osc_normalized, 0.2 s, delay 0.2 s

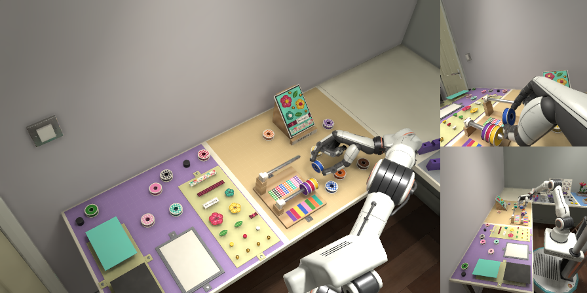R 500 -265 914, -2 79 -61, 92 25 29, 25, tips 21 34 176, 22 96 178, 9 64 89, -14 60 80, -31 59 72. Base. Camera -205 461 2147, 58 -27 -77, -43 -90 0

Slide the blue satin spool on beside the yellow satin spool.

[-0.061, 0.019, -0.096, 0.070, 0.059, -0.049, 0.85, 0.000, 0.000, 0.000, 0.000, 0.000, 0.000, 0.000, 0.000, 0.000, 0.000, 0.000, 0.000, 0.000, 0.000, 0.000, 0.000, 0.000, 0.000]
